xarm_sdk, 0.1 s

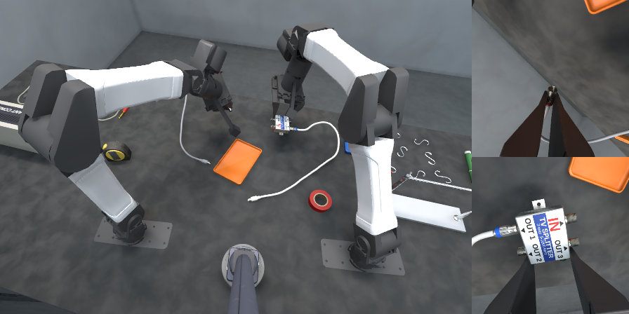R 439 -84 94, 6 15 -99, -7 99 15, 44. L 436 84 122, 67 -19 -72, -23 86 -45, 10. Camera -89 7 633, 55 6 -83, 10 -99 0
right.set_servo_cartesian([438.6, -84.4, 93.7, 171.5, 3.8, -176.4])
right.set_gripper_position(500)
left.set_servo_cartesian([435.8, 83.9, 121.6, -147.9, 32.0, -146.4])
left.set_gripper_position(112)

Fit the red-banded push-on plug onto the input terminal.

right.set_servo_cartesian([436.3, -76.7, 100.1, 169.7, 4.1, -180.0])
right.set_gripper_position(387)
left.set_servo_cartesian([426.0, 80.8, 128.4, -140.1, 33.0, -136.7])
left.set_gripper_position(0)
